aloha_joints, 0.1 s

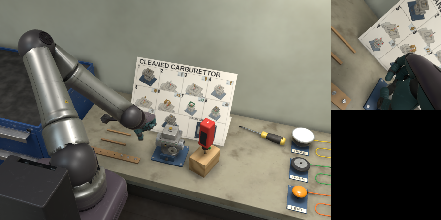R joints -42 62 -51 127 -36 -47 53, 484 -14 111, 6 -12 -99, 98 17 4, 6, tips 18 32 107, 18 62 108, 7 44 74, -10 40 66, -22 39 59. Torso joints 808. Base. Camera -445 -399 1097, 72 23 -65, 30 -95 0
[-0.736, 1.085, -0.897, 2.213, -0.635, -0.827, 0.921, 0.06, 0.018, 0.032, 0.107, 0.018, 0.062, 0.108, 0.007, 0.044, 0.074, -0.010, 0.040, 0.066, -0.022, 0.039, 0.059, 0.808, 0.000, 0.000, 0.000]

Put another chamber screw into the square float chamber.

[-0.951, 1.180, -0.795, 2.228, -0.268, -0.607, 1.017, 0.06, 0.018, 0.032, 0.106, 0.018, 0.062, 0.108, 0.007, 0.044, 0.074, -0.010, 0.040, 0.066, -0.021, 0.039, 0.059, 0.808, 0.000, 0.000, 0.000]
